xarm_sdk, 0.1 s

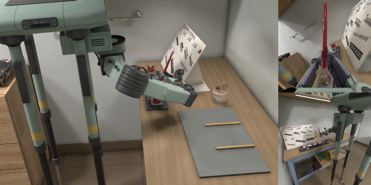R 479 58 144, -17 98 -4, 90 14 -40, 12. Base. Camera 150 -1249 809, 13 86 -49, 98 -17 -4
arm.set_servo_cartesian([479.2, 58.3, 143.9, -95.4, -66.2, 15.0])
arm.set_gripper_position(84)
base.move(0.0, 0.0, 0.0)

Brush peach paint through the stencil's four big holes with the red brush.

arm.set_servo_cartesian([487.7, 61.8, 154.0, -95.7, -66.4, 15.2])
arm.set_gripper_position(2)
base.move(0.1, -0.1, 0.0)
